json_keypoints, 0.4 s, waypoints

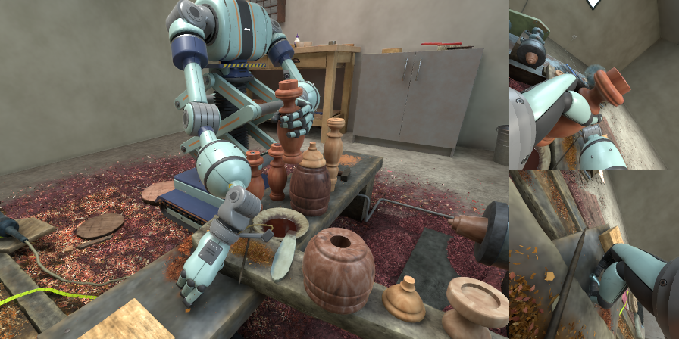R 440 -596 279, -45 -13 -88, 28 -96 -1, 3, tips 18 32 105, 19 56 105, 7 43 70, -10 40 62. L 475 -321 605, -13 -97 -19, -99 13 2, 9, tips 17 -35 125, 21 -61 125, 5 -56 120, -15 -75 123. Camera 796 -819 722, -58 72 -38, 78 62 -3
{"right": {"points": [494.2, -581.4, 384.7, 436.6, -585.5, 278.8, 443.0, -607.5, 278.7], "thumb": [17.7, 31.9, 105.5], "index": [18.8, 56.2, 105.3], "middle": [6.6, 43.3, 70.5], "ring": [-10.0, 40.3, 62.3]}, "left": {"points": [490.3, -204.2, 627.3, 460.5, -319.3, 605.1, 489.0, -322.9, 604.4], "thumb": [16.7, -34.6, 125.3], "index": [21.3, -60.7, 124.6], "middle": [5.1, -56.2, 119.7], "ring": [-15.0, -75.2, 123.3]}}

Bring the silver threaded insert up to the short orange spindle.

{"right": {"points": [500.1, -581.3, 384.8, 441.7, -582.4, 279.0, 449.9, -610.3, 278.8], "thumb": [17.6, 31.3, 106.5], "index": [17.2, 66.0, 108.9], "middle": [6.5, 43.4, 74.6], "ring": [-10.0, 40.2, 66.5]}, "left": {"points": [490.2, -204.2, 628.5, 464.4, -319.7, 605.7, 484.8, -322.3, 605.2], "thumb": [13.4, -57.9, 117.6], "index": [21.5, -56.1, 123.6], "middle": [4.9, -51.2, 117.1], "ring": [-14.1, -67.8, 122.7]}}
